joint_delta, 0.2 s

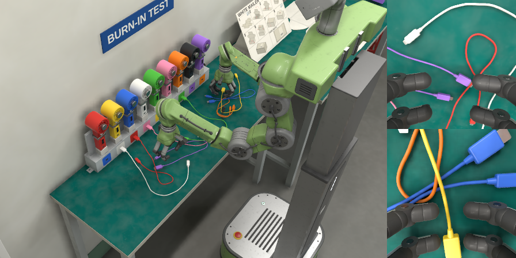R joints 3 11 18 71 140 127 113, 525 -196 0, -3 9 -100, 94 34 0, 22, tips 18 -19 130, 18 19 131, -18 20 131, -18 -20 131. L joints 22 -18 56 78 114 155 1, 427 338 110, 0 0 -100, 0 100 0, 38, tips 18 27 131, 18 -27 131, -18 -27 130, -18 27 130. Torso joints 745. Base. Camera -351 1248 1531, 40 -55 -73, -79 -61 3

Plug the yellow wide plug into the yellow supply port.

R478487498516476474530496t500502499i500497498m500496498r500504498 L500500500500500500500501t501501500i500500500m500500500r500500500 B500500500
